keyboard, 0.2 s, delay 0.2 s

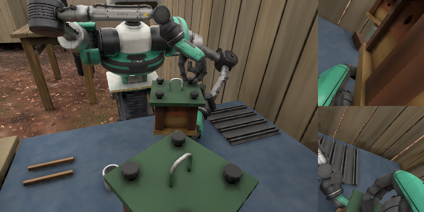R 109 256 615, -1 100 0, 99 0 -13, 18, tips 14 29 125, 24 63 126, 6 62 125, -10 40 59, -21 40 54. L 65 455 565, -91 30 -28, -29 0 96, 78, tips 15 2 124, 24 -91 126, 5 -91 126, -10 -43 56, -22 -42 51. Base. Camera 513, 0 51 86, 100 0 0

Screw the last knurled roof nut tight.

R> f1 w1 e24 x15 L> x15
